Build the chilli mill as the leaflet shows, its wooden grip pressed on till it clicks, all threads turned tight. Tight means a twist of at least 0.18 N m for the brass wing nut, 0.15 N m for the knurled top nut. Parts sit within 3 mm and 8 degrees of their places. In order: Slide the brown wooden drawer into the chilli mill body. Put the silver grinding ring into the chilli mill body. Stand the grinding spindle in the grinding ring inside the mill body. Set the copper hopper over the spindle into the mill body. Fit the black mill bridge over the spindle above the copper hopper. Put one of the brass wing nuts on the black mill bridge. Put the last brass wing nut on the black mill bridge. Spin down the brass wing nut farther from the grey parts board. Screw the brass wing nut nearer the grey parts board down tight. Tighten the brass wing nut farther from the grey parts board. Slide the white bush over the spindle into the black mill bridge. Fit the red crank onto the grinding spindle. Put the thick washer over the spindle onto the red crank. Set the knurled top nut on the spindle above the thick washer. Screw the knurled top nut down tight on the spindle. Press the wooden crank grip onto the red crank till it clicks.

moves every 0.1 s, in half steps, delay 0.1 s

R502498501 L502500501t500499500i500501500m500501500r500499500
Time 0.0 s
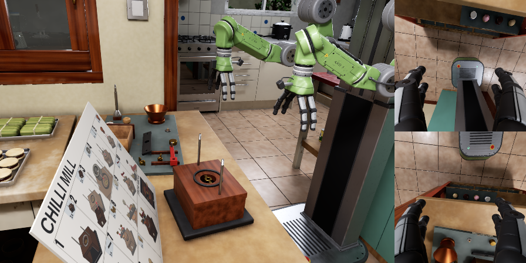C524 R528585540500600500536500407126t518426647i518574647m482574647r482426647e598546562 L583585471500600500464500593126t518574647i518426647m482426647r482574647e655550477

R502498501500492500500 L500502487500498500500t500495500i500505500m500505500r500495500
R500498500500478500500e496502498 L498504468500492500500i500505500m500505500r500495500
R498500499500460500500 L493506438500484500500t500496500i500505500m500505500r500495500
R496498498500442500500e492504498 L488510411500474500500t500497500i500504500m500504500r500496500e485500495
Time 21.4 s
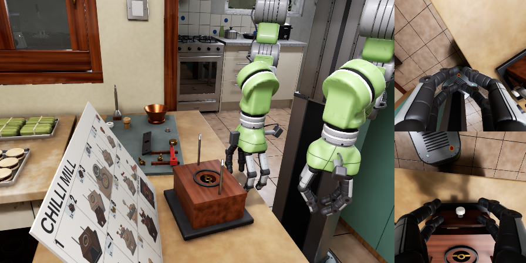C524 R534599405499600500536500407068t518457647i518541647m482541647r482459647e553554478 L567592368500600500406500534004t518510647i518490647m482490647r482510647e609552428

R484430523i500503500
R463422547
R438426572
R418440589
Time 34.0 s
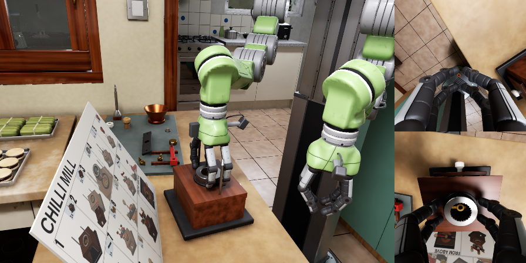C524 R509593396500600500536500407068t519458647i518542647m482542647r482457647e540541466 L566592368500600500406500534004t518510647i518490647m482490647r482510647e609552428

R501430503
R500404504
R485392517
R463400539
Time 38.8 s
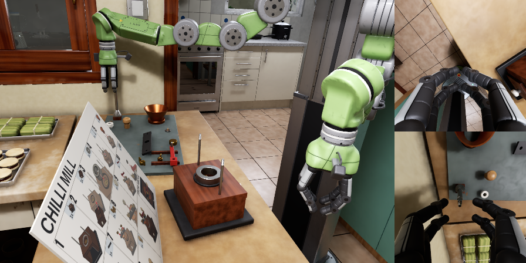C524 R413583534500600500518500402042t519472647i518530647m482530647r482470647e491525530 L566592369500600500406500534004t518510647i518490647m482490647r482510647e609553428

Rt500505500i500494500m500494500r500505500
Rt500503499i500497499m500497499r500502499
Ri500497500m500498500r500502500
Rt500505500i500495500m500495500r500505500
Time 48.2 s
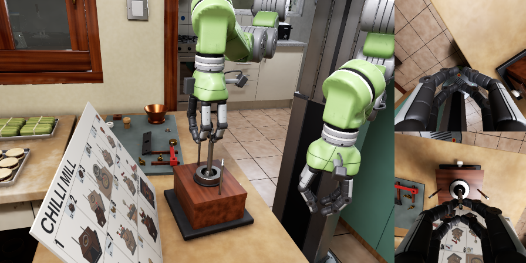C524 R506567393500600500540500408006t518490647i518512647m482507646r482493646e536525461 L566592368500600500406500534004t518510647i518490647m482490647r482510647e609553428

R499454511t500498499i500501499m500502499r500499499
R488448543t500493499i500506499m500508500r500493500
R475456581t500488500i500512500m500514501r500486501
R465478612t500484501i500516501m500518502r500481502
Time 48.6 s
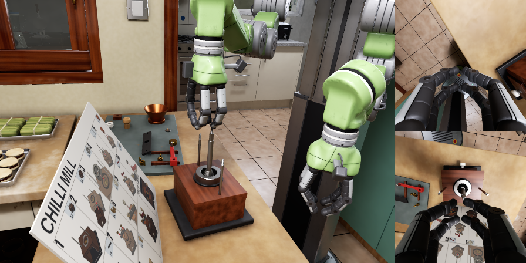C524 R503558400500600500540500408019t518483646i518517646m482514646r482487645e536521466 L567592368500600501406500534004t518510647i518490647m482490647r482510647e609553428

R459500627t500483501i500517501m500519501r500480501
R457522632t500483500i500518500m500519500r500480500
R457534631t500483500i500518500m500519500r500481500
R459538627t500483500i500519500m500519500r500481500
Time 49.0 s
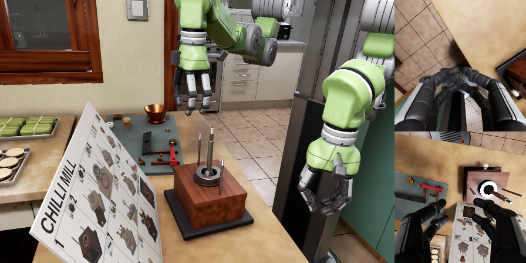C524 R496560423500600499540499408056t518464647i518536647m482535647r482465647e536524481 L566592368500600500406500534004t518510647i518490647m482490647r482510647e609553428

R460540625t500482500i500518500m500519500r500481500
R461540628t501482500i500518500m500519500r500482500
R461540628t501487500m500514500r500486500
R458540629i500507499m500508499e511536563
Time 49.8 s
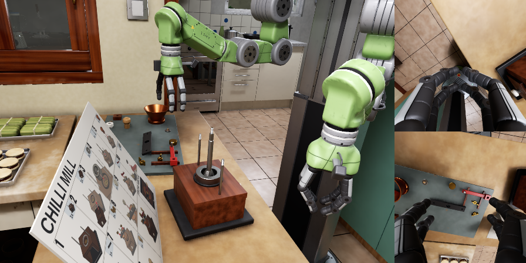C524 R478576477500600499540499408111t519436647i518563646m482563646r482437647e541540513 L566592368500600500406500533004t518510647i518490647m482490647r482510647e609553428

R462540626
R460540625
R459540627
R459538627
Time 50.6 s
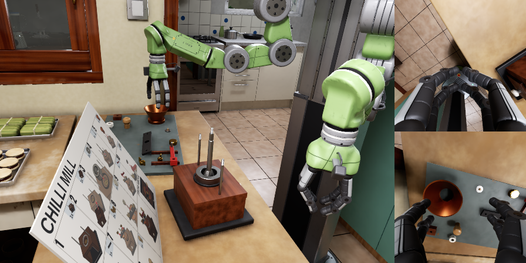C524 R462591524501600500540499408111t519436647i518563646m482563646r482437647e538547526 L566592368500600500406500534004t518510647i518490647m482490647r482510647e609553428

R487532545
R496520518
hold
R503500499
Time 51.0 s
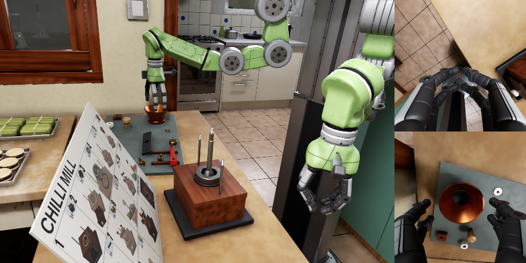C524 R459597533500600500540500408111t519436647i518563646m482563646r482437647e535550529 L566592369500600500406500534004t518510647i518490647m482490647r482510647e609553428

hold
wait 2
R503500499
hold
R501498498
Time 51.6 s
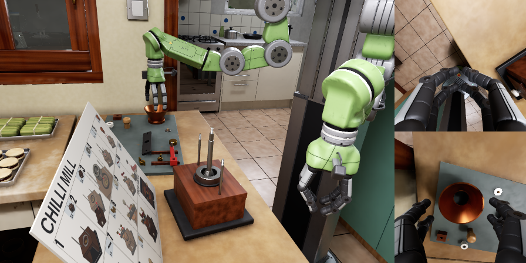C524 R460597532500600500540500408111t519436647i518563646m482563646r482437647e535550529 L566592369500600500406500534004t518510647i518490647m482490647r482510647e609553428

hold
hold
hold
R506518501
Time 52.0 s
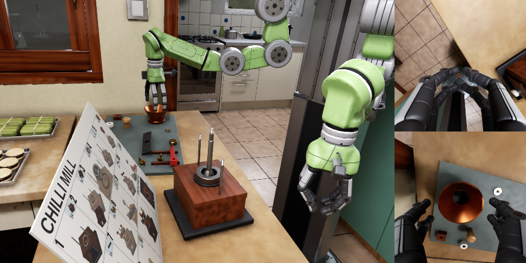C524 R459597532500600500540500408111t519436647i518563646m482563646r482437647e535550528 L566592368500600500406500534004t518510647i518490647m482490647r482510647e609553428

R509536500
R508540502498498499500
R504532502
R502518501499500502500
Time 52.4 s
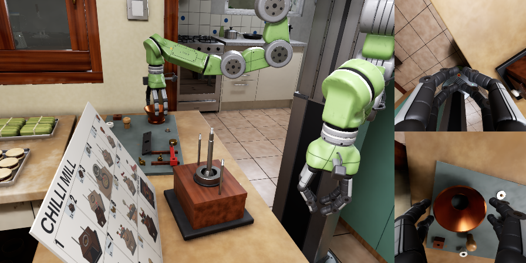C524 R460604532501600500540499409111t519436647i518563646m482563646r482437647e536553528 L566592368500600500406500534004t518510647i518490647m482490647r482510647e609553428

hold
hold
hold
hold
R499498502t500504500i500497500m500496500r500502500
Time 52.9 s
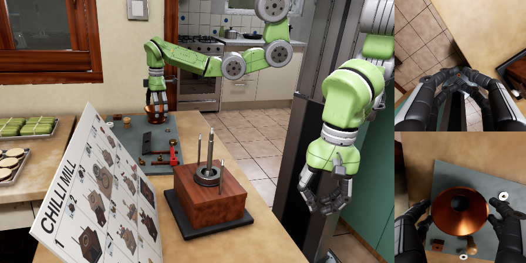C524 R460605532500600500540500408111t519436647i518563646m482563646r482437647e537555528 L566592368500600500406500534004t518510647i518490647m482490647r482510647e609553428

Rt500506500i500494500m500494500r500504500
R499498502501500498500m500494500
R502498501i500494500m500494500r500504500
Rt500501500i500494500m500494500r500504500
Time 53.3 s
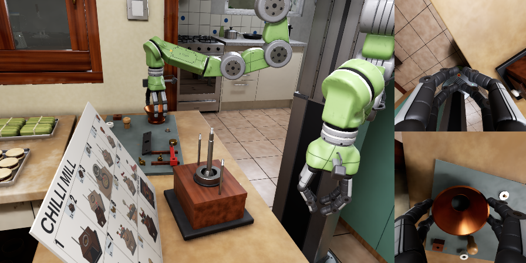C524 R460605532501600500540500408100t519442647i518558646m482557646r482440647e536554529 L566592369500600500406500534004t518510647i518490647m482490647r482510647e609553428

Rt500502500i500494500m500494500r500504500
Rt500503500i500494501m500494501r500504500
Rt500503500i500494501m500494501r500504500
Rt500504500i500495500m500495500r500504500
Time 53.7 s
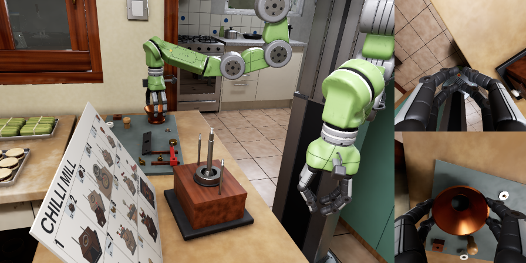C524 R460605532501600500540500408089t519445647i518550647m482550647r482446647e536554528 L566592368500600500406500534004t518510647i518490647m482490647r482510647e609553428

Rt500504500i500496500m500496500r500504500
Rt500499500i500501500m500501500r500504500
Rr500504500
Rr500504500
Rr500505500
Rt500507500i500495500m500495500
Rt500511500i500489500m500489500r500509500
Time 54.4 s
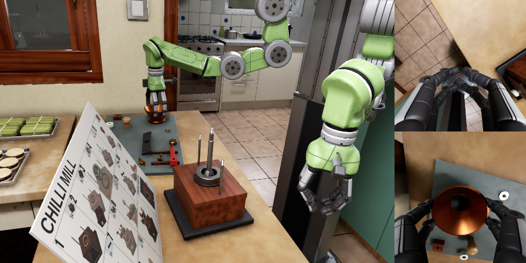C524 R460605532501600500540500408089t519445647i518550647m482550647r482452647e536554528 L566592369500600500406500534004t518510647i518490647m482490647r482510647e609553428

R503498499499502502500r500509500
Rr500509500
hold
Rm500490500
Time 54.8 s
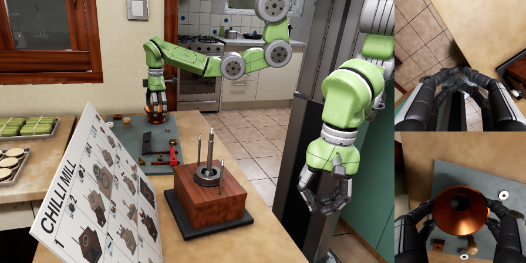C524 R460605532500600500539500408084t519448646i518548647m482548647r482453647e536554528 L566592369500600500406500534004t518510647i518490647m482490647r482510647e609553428

hold
hold
R502496501
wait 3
R504476496
R506456483500498500500
R513446446500494500500
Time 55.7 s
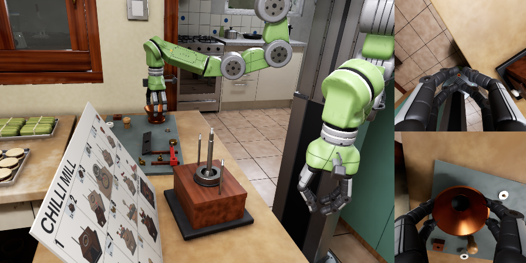C524 R460602531500600500539500408084t519448646i518548647m482548647r482453647e536553528 L566592369500600500406500534004t518510647i518490647m482490647r482510647e609553428

R520448410501490498500
R527448386500486500500
R529446378500482500500
R532448377500480500500
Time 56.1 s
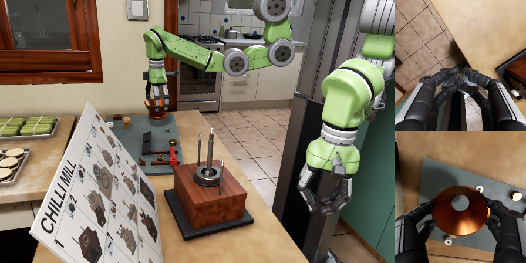C524 R463593516500600500545500411084t519448646i518548647m482548647r482453647e538549524 L566592369500600500406500533004t518510647i518490647m482490647r482510647e609553428

R534448378500480500500
R537448380498480499500
R537446380498480499500
R540446379498478499500
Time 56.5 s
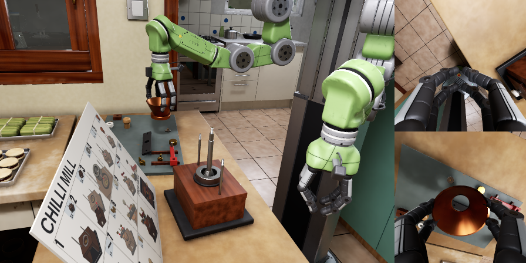C524 R471582488500600501559501419084t519448646i518548647m482548647r482453647e539542514 L566592368500600500406500534004t518510647i518490647m482490647r482510647e609553428

R542448380498476499500
R544448381498476499500
R545446382498476499500
R546446385498478499500
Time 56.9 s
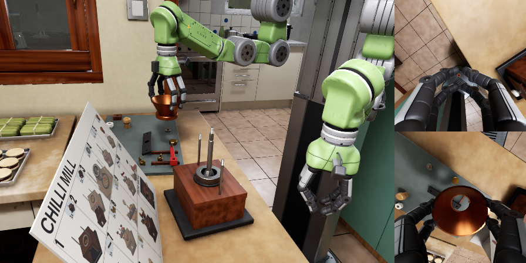C524 R479571462500600501571501430083t519448646i518548647m482548647r482453647e537534504 L566592368500600500406500534004t518510647i518490647m482490647r482510647e609553428

R548448385498478499500
R550448386498478499500
R552446385497478501500
R553446388497478501500
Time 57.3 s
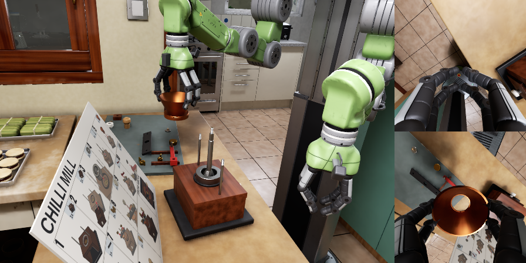C524 R488562441500600501580501441083t519448646i518548647m482548647r482453647e536527494 L566592368500600500406500534004t518510647i518490647m482490647r482510647e609553428

R555446389498478499500
R555446389498480499500
R558448388497482501500
R560460389497484501500
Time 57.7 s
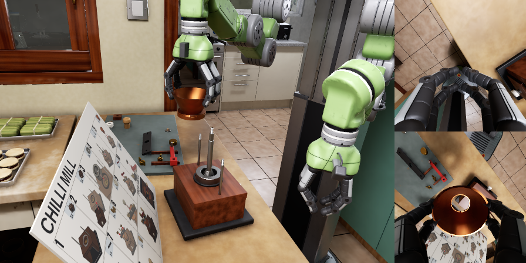C524 R499552417500600502589501454083t519448646i518548647m482548647r482454647e536516478 L566592368500600500406500534004t518510647i518490647m482490647r482510647e609553428

R559480395497486501500e511472419
R542536429497490501500e510516449 Le499498497
R520592468
R503622495
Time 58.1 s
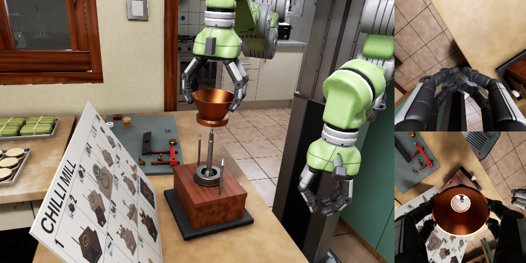C524 R511552396500600502593501463081t519450646i518547647m482547647r482455647e539515463 L567593368500600500406500534004t518510647i518490647m482490647r482510647e609553428

R496616504e500586509
R496594507
R497564505
R498530504
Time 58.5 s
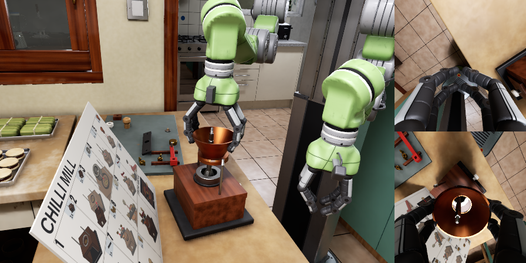C524 R510573395500600501593501463081t519450646i518547647m482547647r482455647e540529464 L566592368500600500406500534004t518510647i518490647m482490647r482510647e609553428

hold
R500498504
hold
hold
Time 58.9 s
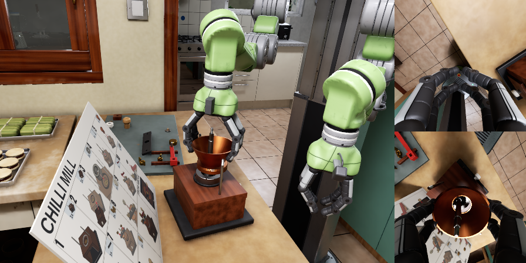C524 R510576395499600501593501463081t519450646i518547647m482547647r482455647e540531465 L567592368500600500406500533004t518510647i518490647m482490647r482510647e609553428

R498502504
R497506505502500501500
R497508505504500502500
R497506505504500502500
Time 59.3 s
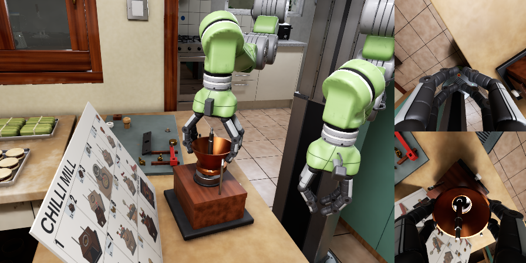C524 R510577395499600502593501463081t519450646i518547647m482547647r482455647e540531464 L566592368500600500406500534004t518510647i518490647m482490647r482510647e609553428

R497506505503500504500
R496506504503500504500
R497508505
R500508504
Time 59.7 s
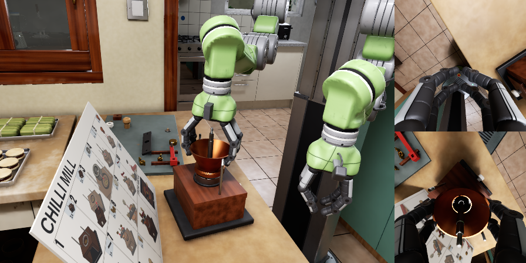C524 R509579396497600504593504463081t519450646i518547647m482547647r482455647e540531464 L566592368500600500406500534004t518510647i518490647m482490647r482510647e609553428

R500510504
R501508503
R501508503
R501508503
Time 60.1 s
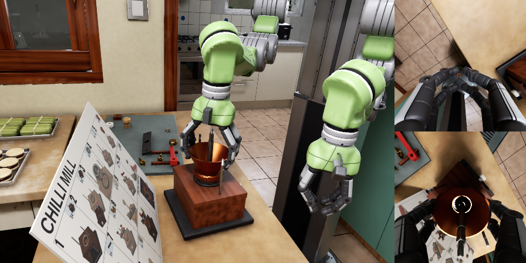C524 R509582396497600504593504463081t519450646i518547647m482547647r482455647e540532464 L566592368500600500406500534004t518510647i518490647m482490647r482510647e609553428

R501506503
hold
hold
R502502505t499505501i500493500m500492500r500505500
Rt499500502i500499502m500499502r500498502
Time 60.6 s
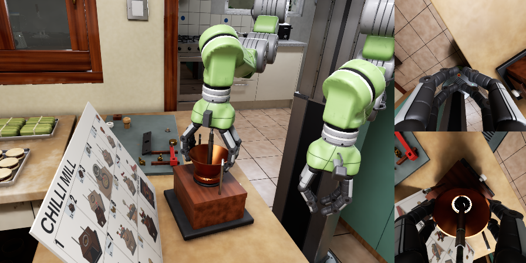C524 R509583396497600504593504463080t519450646i518546647m482547647r482455647e540533464 L567592368500600500406500534004t518510647i518490647m482490647r482510647e609553428

Rt500491502i500511502m500510502r500486502
R501498503t500483501i500523501m500522501r500480501
Rt500483499i500524498m500524498r500479499
Rt500487498i500516497r500485498
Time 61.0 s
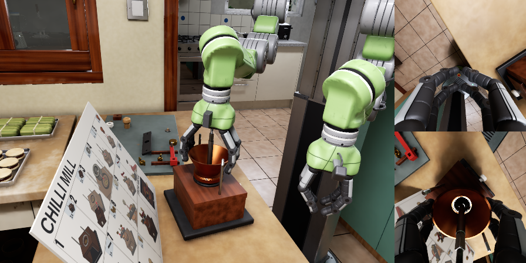C524 R509583396497600504593504463111t518436649i518563649m482562649r482439649e540533464 L566592368500600500406500534004t518510647i518490647m482490647r482510647e609553428

Rr500490498
Rt500498500i500503499
Rt500498500
Rm500501500
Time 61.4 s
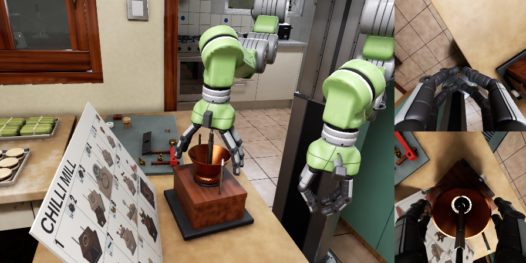C524 R509583396497600504593504463126t518427647i518574647m482573647r482427647e540533464 L567592368500600500406500534004t518510647i518490647m482490647r482510647e609553428

R500492504t500506500i500496500m500496500r500504500
R500472504t500512500i500490500m500490500r500509500
R496450512500498500500t500511500i500488500m500488500r500511500
R489430535500496500500t500508500i500489500m500489500r500511500
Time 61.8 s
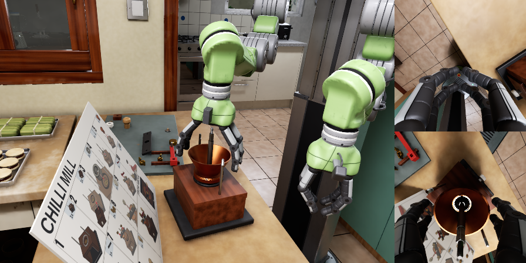C524 R509578396497600504593504463111t518437647i518564647m482564647r482436647e540531464 L566592368500600500406500534004t518510647i518490647m482490647r482510647e609553428

R478432567498492499500t500506500i500489500m500489500r500511500
R465458601499488497500t500505500i500489500m500489500r500511500e495480573 Le499502497
R453492622501482498500t500505499i500489500m500489500r500511500
R447524625501480498500t500506499i500489498m500489498r500511499
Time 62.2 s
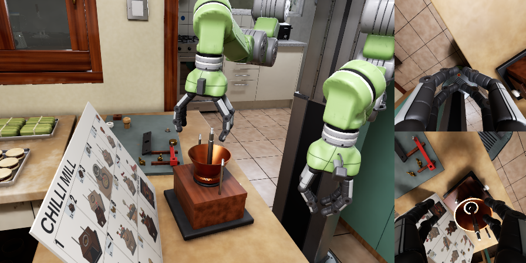C524 R504569411498600502595503469092t518444647i518552647m482552647r482448647e539528473 L567592368500600501406500533004t518510647i518490647m482490647r482510647e609553428

R445550620501478498500t500507499i500488493m500488493r500511494
R442560612501478498500t500508500i500487488m500487488r500512489
R439564608501478498500t500509497i500488486m500488486r500512485
R436566607501478498500t500509493i500497493m500497493r500509489
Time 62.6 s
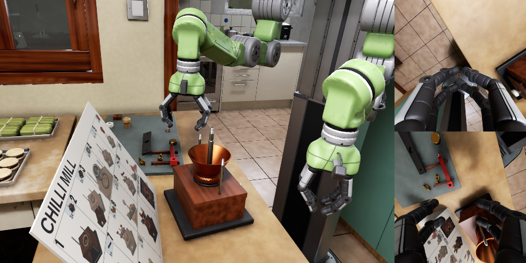C524 R492579434498600501599502484066t518453646i518535637m482535637r482464639e539534491 L566592368500600500406500533004t518510647i518490647m482490647r482510647e609553428

R435566604500478500500t500509491i500497496m500497496r500503495
R431564602500478500500t500511488i500498498m500498498r500502499
R426564599500480500500t500511494i500496498m500496498r500505498
R422564595500480500500t500497503i500501500m500499500r500501500
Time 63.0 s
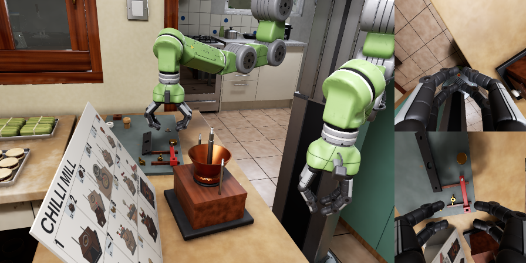C524 R476594458500600500600500502045t518469633i518530631m482530631r482471630e536544504 L567592368500600500406500533004t518510647i518490647m482490647r482510647e609553428

R422564591502482501500t500497501i500499500
R426560582502486501500t500501495
R435558568500490500500t500505494m500499499r500500499
R459552542500494500500t500507497i500489496m500489496r500510496
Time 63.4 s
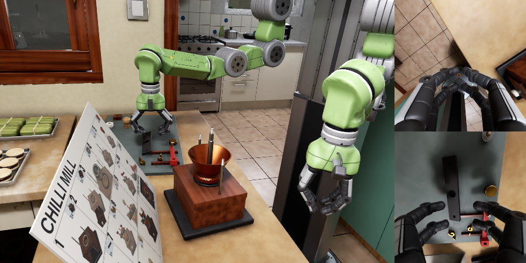C524 R462605473500600501599499512046t518468632i518530631m482530631r482471631e531547508 L566592368500600500406500534004t518510647i518490647m482490647r482510647e609553428

R484540519t500501499i500500499m500500499r500499500
R497520505t500501500i500502501m500502501r500498502
R502506501t500499500i500505502m500505502r500495502
R503498499499500502500
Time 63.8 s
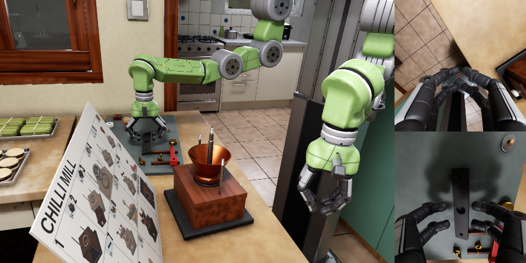C524 R458613477501600501599499514041t518471631i518528630m482528630r482472631e528549509 L566592368500600500406500534004t518510647i518490647m482490647r482510647e609553428

hold
R503502499i500501500r500499500e500514500
R504518497e501520498
R506530496e503520499
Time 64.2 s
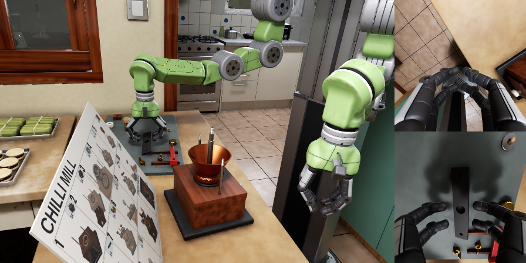C524 R458614476500600500599500514043t518471631i518529631m482529631r482471631e528552509 L566592368500600500406500534004t518510647i518490647m482490647r482510647e609554428

R506530496499500502500e503512499
R503524499
R502512501
hold
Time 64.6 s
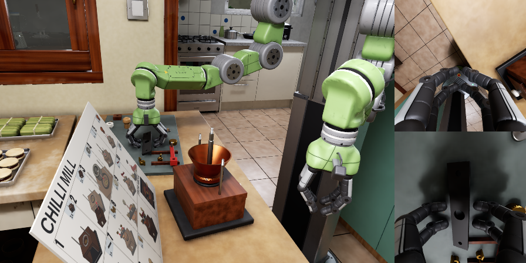C524 R459619476499600500599501514043t518471631i518530630m482529630r482471631e529554509 L566592368500600500406500534004t518510647i518490647m482490647r482510647e609554428

hold
R501502503t500502500i500499500m500499500r500501500
R501504503498500499500t500506500i500495500m500495500r500505500
R501504503498498499500
Ri500495500m500495500r500505500
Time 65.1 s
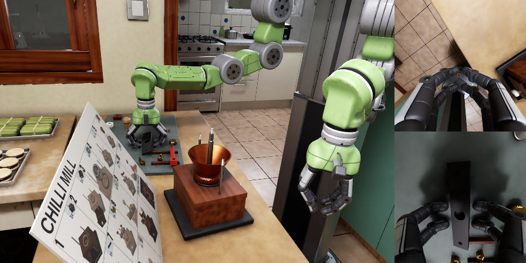C524 R459619476500600499599500514035t518475631i518526630m482526630r482474630e529554509 L567592368500600500406500534004t518510647i518490647m482490647r482510647e609554428

Ri500495500m500495500r500505500
Rt500501500m500495500r500505500
R503502504501502498500t500502500i500500501m500500501r500500501
Rt500499499i500498499m500498499r500503499
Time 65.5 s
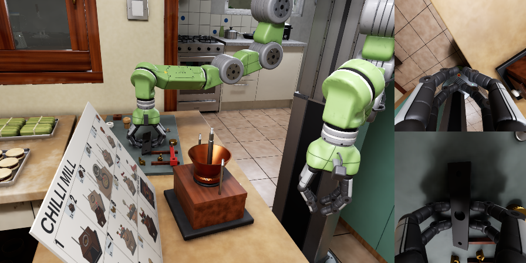C524 R459619476500600499599500514030t518477631i518523630m482522631r482477631e528554509 L566592368500600500406500534004t518510647i518490647m482490647r482510647e609554428

Rt500503498i500492497m500492497r500509497
R504504502500500500500t500507497i500487494m500486494r500514494
R504498502t500508497i500486494m500486494r500515494
R504480497t500508498i500488496m500488495r500513495
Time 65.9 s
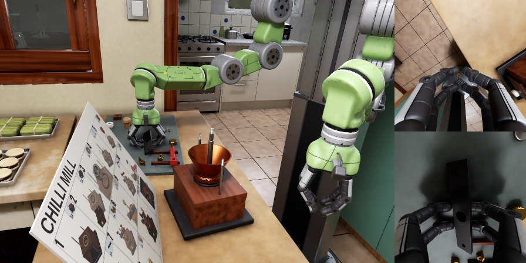C524 R459620476500600500599500514014t518482628i518513626m482513627r482487627e529554509 L566592368500600500406500534004t518510647i518490647m482490647r482510647e609554428

R507458490t500506498m500491497r500508498
R522440464500498500500t500506499i500494500m500492498r500509497
R538430436500496500500t500506498i500494499m500491498r500510496
R550424418500494500500t500506498r500511495
